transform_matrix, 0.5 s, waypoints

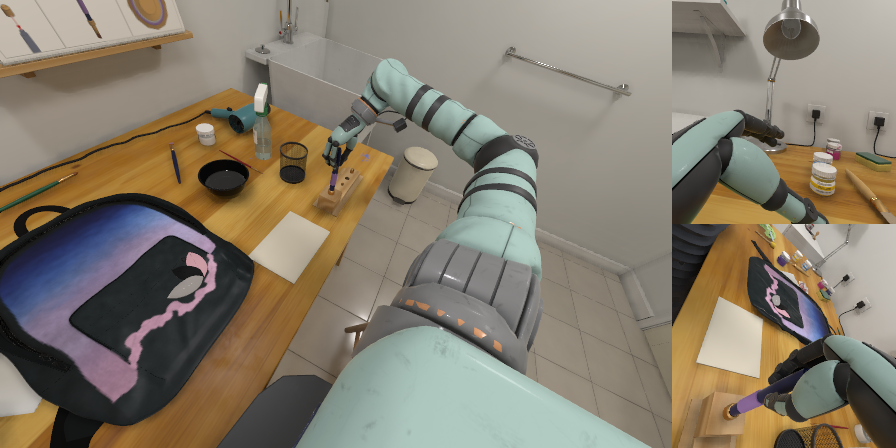R 390 -522 160, 0 0 -100, 37 93 0, 6, tips 12 31 104, 20 50 105, 5 49 105. L 341 449 119, 74 -52 -43, -67 -62 -41, 81, tips 13 10 103, 18 -89 104, 3 -89 105. Base. Head -55 43. Camera 153 -69 528, 26 -60 -76, -80 -57 18
right matrix: -0.927 0.375 0.002 0.390 0.375 0.927 0.002 -0.522 -0.001 0.002 -1.000 0.160; gripper: 0.006; thumb: 0.012 0.031 0.104; index: 0.020 0.050 0.105; middle: 0.005 0.049 0.105
left matrix: 0.054 -0.673 0.738 0.341 -0.592 -0.616 -0.519 0.449 0.804 -0.409 -0.432 0.119; gripper: 0.081; thumb: 0.013 0.010 0.103; index: 0.018 -0.089 0.104; middle: 0.003 -0.089 0.105
base: 0.000 0.000 0.000
head: -0.960 0.749

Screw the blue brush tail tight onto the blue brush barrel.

right matrix: -0.843 0.538 -0.006 0.390 0.538 0.843 -0.002 -0.522 0.004 -0.005 -1.000 0.157; gripper: 0.000; thumb: 0.016 0.053 0.095; index: 0.017 0.036 0.100; middle: 0.005 0.039 0.100
left matrix: 0.052 -0.673 0.738 0.341 -0.590 -0.617 -0.520 0.449 0.805 -0.408 -0.430 0.120
head: -0.959 0.748
